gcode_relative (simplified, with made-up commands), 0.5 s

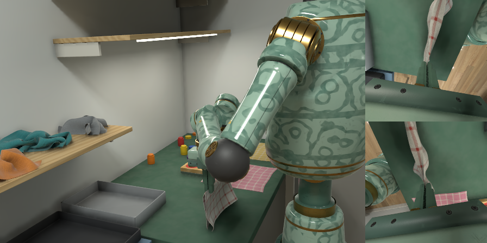R 280 12 124, -1 0 -100, 100 -1 -1, 2. L 279 186 123, 0 -1 -100, -100 1 0, 2. Base. Camera -100 1118 579, 43 -87 -24, -90 -43 -5

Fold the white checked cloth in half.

T1 G91 G1 X33.0 Y0.3 Z-29.6 A0.0 B0.0 C0.0 S1.6
T2 G91 G1 X33.2 Y-1.2 Z-29.3 A0.0 B0.0 C0.0 S0.2
